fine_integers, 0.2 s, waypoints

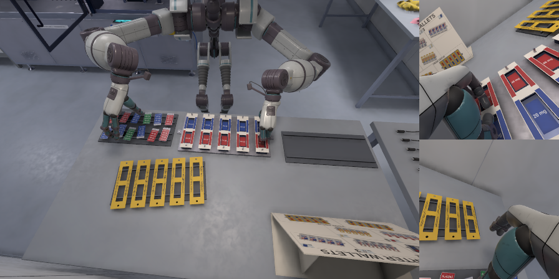R 851 -347 160, 0 0 -100, 87 -50 0, 119, tips 21 -14 152, 30 130 154, 6 130 155. L 814 226 27, 4 0 -100, -100 6 -4, 3, tips 24 -40 133, 27 -72 136, 9 -54 87. Base. Camera 1346 13 761, -57 -3 -82, -2 100 -3
85085,-34728,16025,27183,15735,-71,11900,2128,-1362,15189,2995,12962,15359,574,13028,15451,81417,22558,2704,-21366,22673,-389,263,2395,-3993,13282,2688,-7181,13567,890,-5411,8715,0,0,0

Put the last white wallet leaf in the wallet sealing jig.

85091,-34716,16011,27183,15734,-70,11900,2124,-1353,15192,2996,12954,15362,572,13023,15453,81437,22558,2599,-21364,22667,-400,179,2418,-4067,13240,2688,-7180,13566,886,-5411,8751,-1,3,0
